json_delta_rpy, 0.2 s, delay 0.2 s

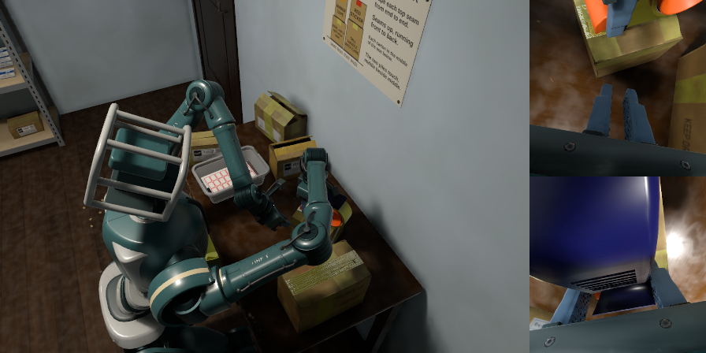R 506 0 891, 0 0 -100, -88 -48 0, 58. L 393 -34 905, 55 -1 -84, 0 -100 0, 14. Base. Camera 43 -683 1895, 28 63 -73, 91 -42 -2

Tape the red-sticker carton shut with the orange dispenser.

{"right": {"position": {"x": 10.8, "y": -19.5, "z": 0.1}, "grip": 0.43}, "left": {"position": {"x": 14.0, "y": 6.7, "z": -19.0}}}
